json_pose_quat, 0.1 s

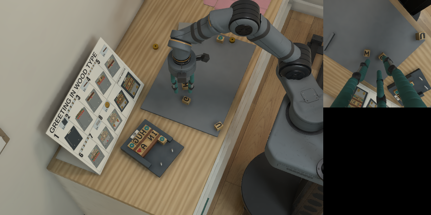R 527 3 93, 0 1 -100, -99 13 1, 46. Base. Camera 142 825 1644, 24 -40 -88, -91 -41 -6
{"arm": {"position": [0.527, 0.003, 0.093], "rotation": [0.000, 0.660, -0.751, -0.004], "gripper": 0.046}, "base": [0.000, 0.000, 0.000]}

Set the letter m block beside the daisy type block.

{"arm": {"position": [0.534, -0.025, 0.081], "rotation": [0.000, 0.797, -0.604, 0.001]}}
